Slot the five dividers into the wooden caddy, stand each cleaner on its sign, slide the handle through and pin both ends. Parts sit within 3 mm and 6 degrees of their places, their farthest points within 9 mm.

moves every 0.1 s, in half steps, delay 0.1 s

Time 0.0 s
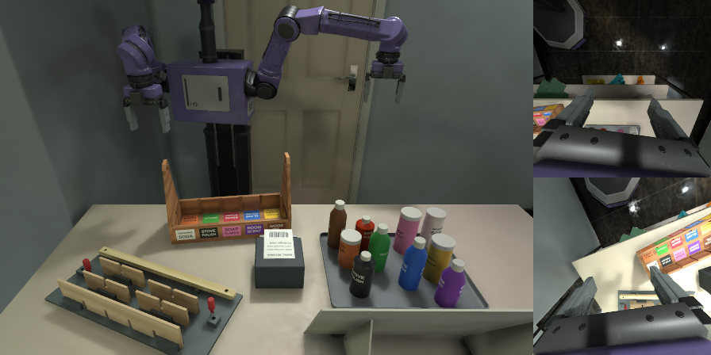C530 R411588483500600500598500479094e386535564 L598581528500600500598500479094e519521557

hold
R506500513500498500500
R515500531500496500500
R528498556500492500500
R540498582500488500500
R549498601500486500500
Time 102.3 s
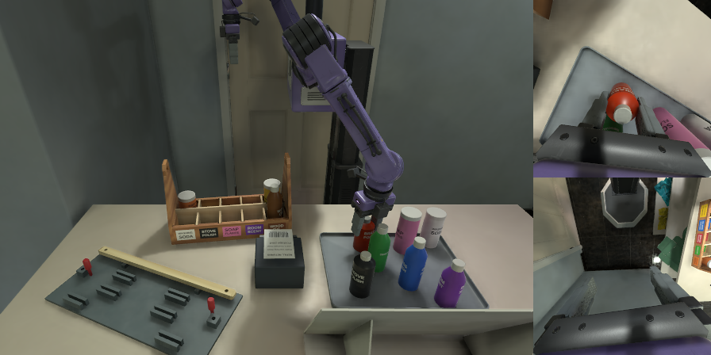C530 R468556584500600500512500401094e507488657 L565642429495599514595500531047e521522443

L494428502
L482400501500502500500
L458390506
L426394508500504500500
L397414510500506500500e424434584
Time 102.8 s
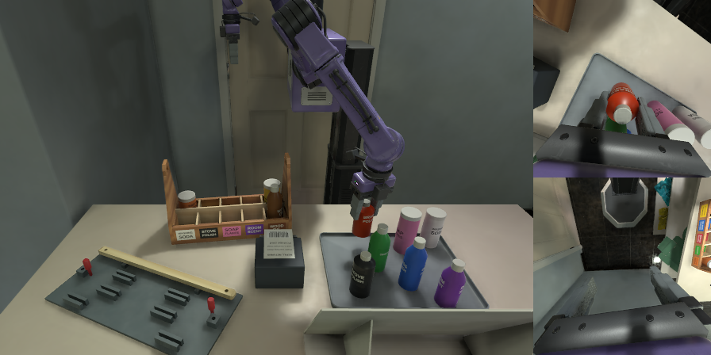C530 R468556584500600500512500401094e507488657 L560625429496599514595500530047e512510452

L377436512500506500500e422446586
L364456513502508501500e426460585
L359474515502508501500e435470580
L355486516502508501500e442478576
L353492516501508502500e448484573
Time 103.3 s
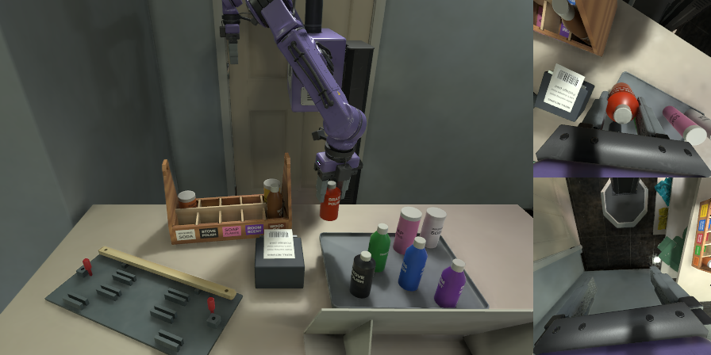C530 R468556584500600500512500401094e507488657 L534616431497599514597500526047e498501469

L352496521501508502500
L353496523501508502500
L354498526500508500500
L353496531501508502500e459498570
L355498538501508502500
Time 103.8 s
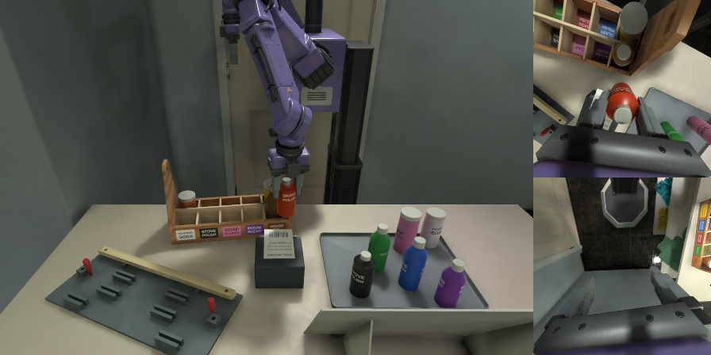C530 R468556584500600500512500401094e507488657 L505615436498599515598500520047e489500483

L358496548501510502500
L363498561501510502500
L373496575501510502500e478498579
L393498594501508502500e485496587
L415500613501508502500
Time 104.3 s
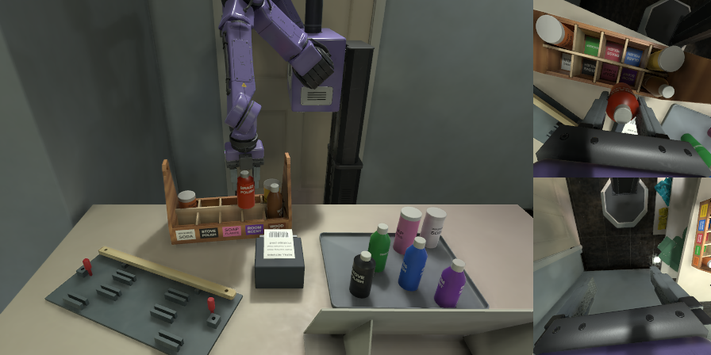C530 R468556584500600500512500401094e507488657 L479615448498599515599500514047e483500498

L439510617501506502500
L457522606501506502500
L474534578
L486538546
L495534518
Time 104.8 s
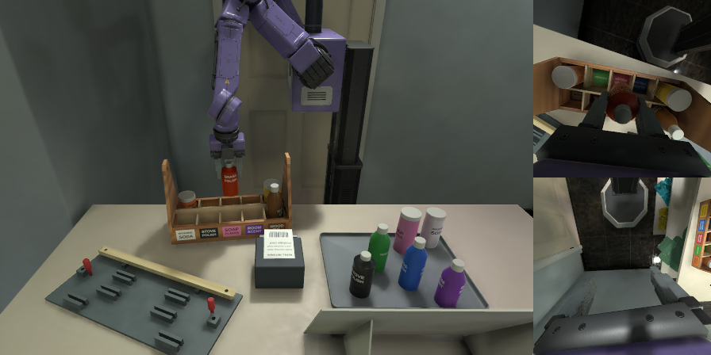C530 R468556584500600500512500401094e507488657 L470619466498599515599501510047e482499509

L497520505500500500500
hold
L501502502
hold
hold
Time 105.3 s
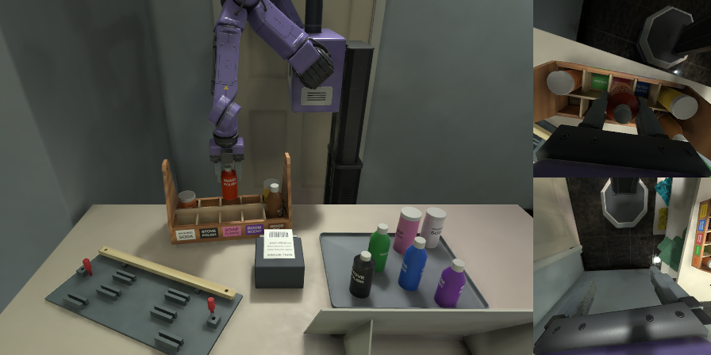C530 R468556584500600500512500401094e507488657 L469622467498599515599501510047e481500508

hold
L498518501502500499500e488514493
L498536501502502499500e479526483
L499560502
L498574501
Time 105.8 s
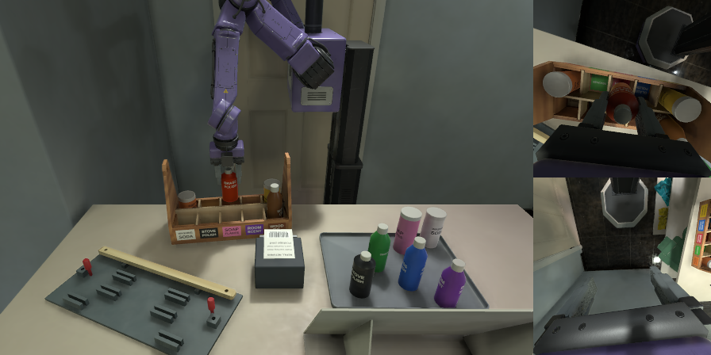C530 R468556584500600500512500401094e507488657 L469626467498599515600500509047e479503506

L500580500
L502574499
L502560499e477542469
L502542499
L500524500
